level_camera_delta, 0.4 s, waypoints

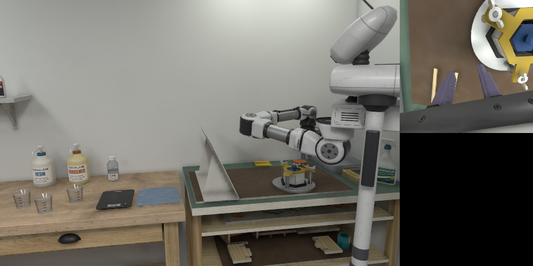R 531 454 1532, 0 100 -1, -84 0 -54, 39. Base. Camera 1416, -1 21 98, 100 3 0

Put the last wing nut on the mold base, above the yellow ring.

R513548641500447501500 B500500500
